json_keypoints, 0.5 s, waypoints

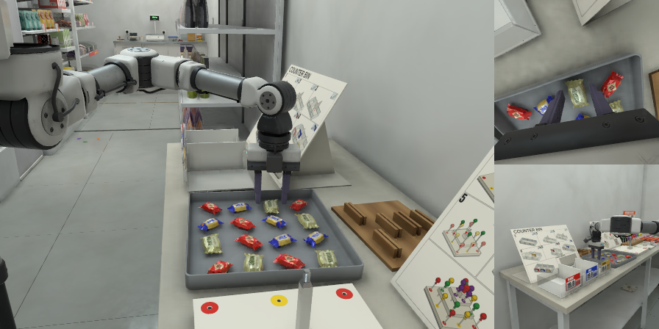R 690 -32 878, 0 1 -100, 89 -45 -1, 47. Base. Camera 274 -707 1247, 44 83 -35, 89 -46 2
{"arm": {"points": [690.9, -32.3, 998.0, 660.5, -16.6, 878.2, 720.2, -46.6, 877.8]}, "base": [0.0, 0.0, 0.000]}

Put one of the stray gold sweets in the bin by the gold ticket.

{"arm": {"points": [691.9, -32.4, 988.6, 667.3, -19.9, 869.0, 713.6, -43.1, 868.3]}}
